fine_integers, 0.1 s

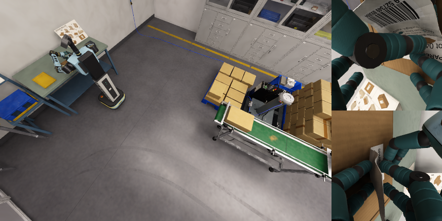R 529 -13 923, 83 -4 -56, 55 -3 83, 9, tips 19 -27 132, 19 -2 130, -19 -1 131, -19 -26 132. L 565 -41 931, -9 -76 -64, 29 60 -75, 66, tips 18 39 131, 19 -44 131, -19 -44 131, -19 44 131. Base. Camera -1571 559 2295, 18 -38 -91, -86 -51 4
52853,-1263,92343,16686,15751,8464,909,1862,-2697,13169,1857,-167,13030,-1857,-102,13057,-1857,-2627,13187,56501,-4103,93084,4787,27667,-13083,6638,1823,3868,13111,1857,-4389,13131,-1857,-4358,13129,-1857,4379,13082,0,0,0

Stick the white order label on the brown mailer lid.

52026,-1181,92373,16705,15764,8449,827,1862,-2523,13132,1857,-71,13029,-1857,-78,13094,-1857,-2334,13128,56513,-4162,92418,4786,27605,-13156,8730,1823,5968,12911,1857,-4426,13129,-1857,-4395,13128,-1857,4418,13164,0,3,1
